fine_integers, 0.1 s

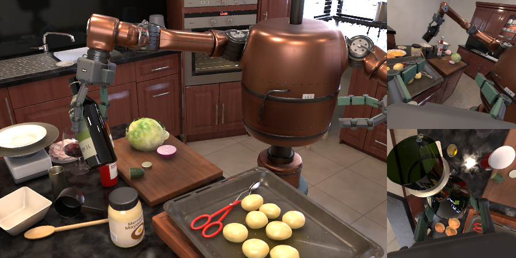R 685 -605 293, 31 -15 -94, -88 32 -34, 83. L 531 95 311, -15 -98 -16, -99 15 3, 138. Camera 1575 -157 766, -88 -15 -46, -16 99 -1
68451,-60472,29290,-16743,24132,-4495,8283,53056,9550,31098,12163,-13793,10051,13798

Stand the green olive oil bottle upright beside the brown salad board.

65141,-55854,28943,-18686,25213,-5305,5962,53032,9578,31102,12164,-13795,10069,13800
